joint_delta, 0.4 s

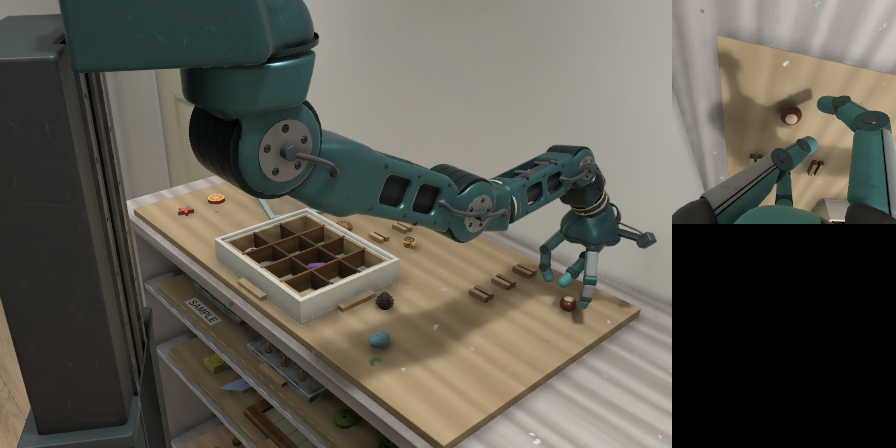R joints -29 56 39 -12 -59 -159, 638 284 67, -4 -1 -100, -98 -19 4, 76, tips 0 35 135, 45 26 153, -45 26 152. Torso joints 681. Base. Camera 58 -644 694, 14 88 -45, 99 -16 -1

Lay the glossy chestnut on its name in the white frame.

R499510431491558517501t500500500i500500500m500500500 B500500500
